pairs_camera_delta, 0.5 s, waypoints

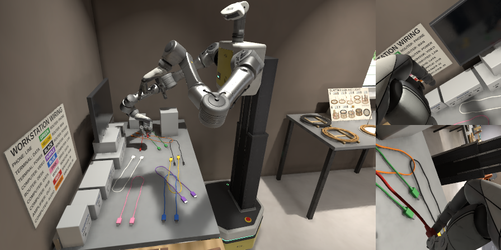R -269 64 1418, 16 98 -11, 95 -12 29, 0, tips 17 39 134, 18 63 136, 7 49 69, -11 46 61. L -169 -133 1012, -1 91 42, 98 -8 20, 73, tips 9 10 133, 16 -112 134, 7 -47 80, -11 -44 71. Base. Camera 776, 1 -91 -42

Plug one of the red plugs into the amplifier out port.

R: position x=-19 y=-38 z=-27 rotation rx=+3.6 ry=+9.0 rz=+17.4 grip=+1 thumb thumb_x=+3 thumb_y=+14 thumb_z=-5 index index_x=+2 index_y=-14 index_z=-5 middle middle_x=+0 middle_y=-1 middle_z=-1 ring ring_x=+0 ring_y=+0 ring_z=+0 | L: position x=+0 y=-1 z=+1 rotation rx=-0.1 ry=+0.0 rz=+0.0 grip=+1 thumb thumb_x=+0 thumb_y=+0 thumb_z=+0 index index_x=+0 index_y=+0 index_z=+1 middle middle_x=+0 middle_y=-1 middle_z=+1 ring ring_x=+0 ring_y=+0 ring_z=+0 | base forward=+0 left=+0 turn_left=+0.0
